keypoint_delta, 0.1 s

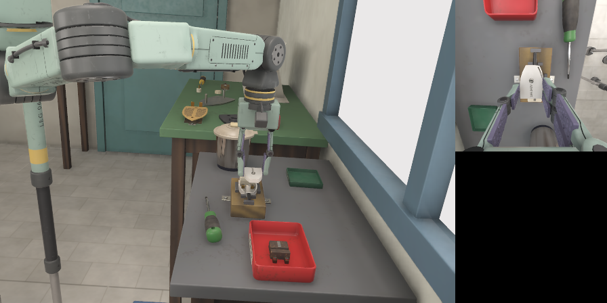R 78 326 803, 1 100 0, -100 1 0, 40. Base. Camera 1123, 2 35 94, 100 -6 0

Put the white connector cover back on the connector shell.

R493513505493500499503500500 B500500500
